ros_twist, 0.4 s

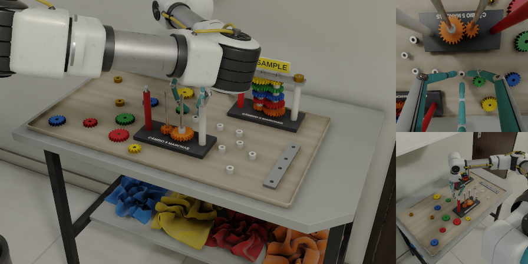R 609 -212 46, 0 0 -100, 44 90 0, 28, tips 0 -21 199, 18 10 200, -18 10 199. Base. Camera -379 -822 739, 71 43 -55, 52 -85 0

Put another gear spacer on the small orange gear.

twist: {linear: {x: 0.001, y: -0.001, z: -0.047}, angular: {x: 0.00, y: 0.00, z: 0.00}}
gripper: {position: 0.029}
thumb: {thumb_x: 0.000, thumb_y: 0.000, thumb_z: 0.000}
index: {index_x: 0.000, index_y: 0.000, index_z: 0.000}
middle: {middle_x: 0.000, middle_y: 0.000, middle_z: 0.000}
cmd_vel: {linear: {x: 0.000, y: 0.000}, angular: {z: 0.000}}
